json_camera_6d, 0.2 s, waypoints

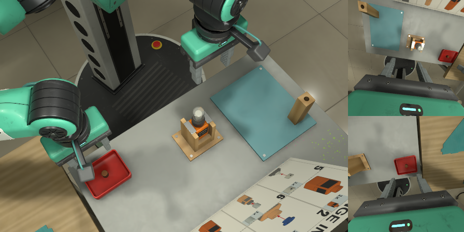R -168 76 756, 6 42 90, -82 54 -20, 60. L 73 -94 735, 4 43 90, -82 53 -22, 60. Camera 856, -4 -43 -90
{"right": {"position": [-0.168, 0.076, 0.756], "rotation": [0.570, 0.731, -0.376, -0.820, 0.537, -0.200], "gripper": 0.060}, "left": {"position": [0.073, -0.094, 0.735], "rotation": [0.567, 0.732, -0.378, -0.823, 0.525, -0.217], "gripper": 0.060}}

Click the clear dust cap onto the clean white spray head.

{"right": {"position": [-0.168, 0.074, 0.752], "rotation": [0.570, 0.732, -0.372, -0.820, 0.536, -0.202], "gripper": 0.060}, "left": {"position": [0.073, -0.094, 0.735], "rotation": [0.567, 0.733, -0.377, -0.823, 0.525, -0.216], "gripper": 0.060}}
